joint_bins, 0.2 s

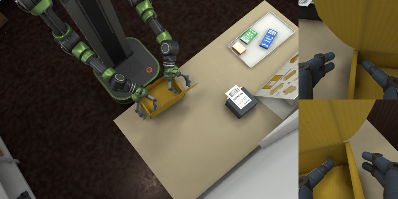R joints -10 -3 86 50 -29 54, 627 -124 888, 83 -16 -53, -17 -98 3, 55, tips 0 -37 145, 12 35 146, -12 35 146. L joints -9 2 85 46 -45 61, 638 101 886, 74 4 -67, 4 -100 -3, 54, tips 0 36 145, 12 -35 147, -12 -35 147. Torso joints 727. Base. Camera 1071 -208 2334, -33 8 -94, 61 78 -14

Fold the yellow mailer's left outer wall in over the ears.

127 120 147 112 120 146 112 128 128 128 128 128 128 128 128 128 131 122 147 121 116 142 110 128 128 128 128 128 128 128 128 128 128 128 128 128
